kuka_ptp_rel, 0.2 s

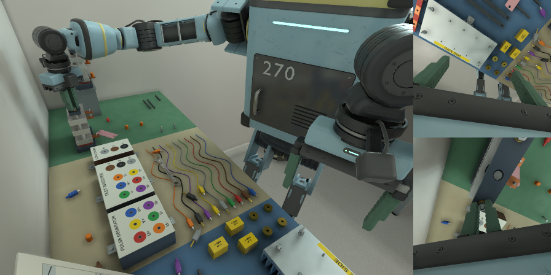R joints 66 66 -47 67 74 -95 66, 457 -600 186, 0 0 -100, -94 -33 0, 12. L joints 95 44 -78 117 -90 99 -107, 393 180 268, 0 0 -100, 0 -100 0, 110. Torso joints 506. Base. Camera 691 167 529, -65 -50 -56, -63 77 4

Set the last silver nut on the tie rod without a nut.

R: PTP_REL {A1 -1.15, A2 -0.43, A3 2.07, A4 0.03, A5 -0.93, A6 -0.62, A7 22.88}
R: GRIP(0.0)
